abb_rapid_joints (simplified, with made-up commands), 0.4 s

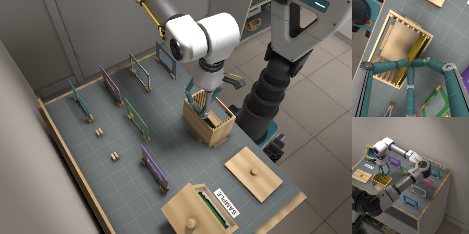R joints 104 34 -95 108 -81 89 -97, 439 -40 976, 0 0 -100, 99 -17 0, 2, tips 0 -9 199, 5 4 199, -6 4 199. Torso joints 324. Base. Camera 839 218 1656, -40 -36 -84, -71 70 4
MoveAbsJ [103.9,33.5,-94.7,107.8,-81.3,88.5,-96.7], v10, fine, tool0;
g_MoveTo 2.2;
Set_thumb [0.0,-9.1,199.4];
Set_index [5.4,3.7,199.1];
Set_middle [-5.5,3.9,198.9];
Set_torso [324.5];
Set_base [0.0,0.0,0.0];

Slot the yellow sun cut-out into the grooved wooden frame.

MoveAbsJ [105.5,36.0,-93.4,107.3,-79.5,90.8,-99.4], v60, fine, tool0;
g_MoveTo 19.9;
Set_thumb [0.0,-15.4,199.0];
Set_index [13.7,8.1,199.1];
Set_middle [-13.9,8.4,199.0];
